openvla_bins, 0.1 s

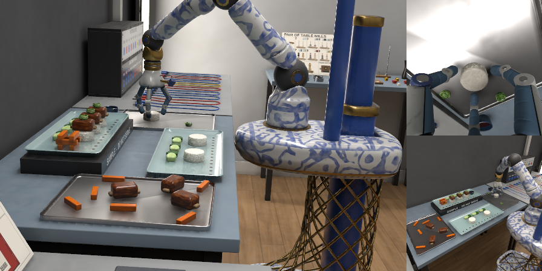R -183 -83 1921, -5 97 24, -92 6 -40, 70, tips 0 -43 146, 37 21 147, -37 21 147. Base. Camera 450, 5 -97 -26

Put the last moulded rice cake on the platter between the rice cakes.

128 128 128 128 128 128 114 128 131 128 125 127 128 132 126 128 128 128 128
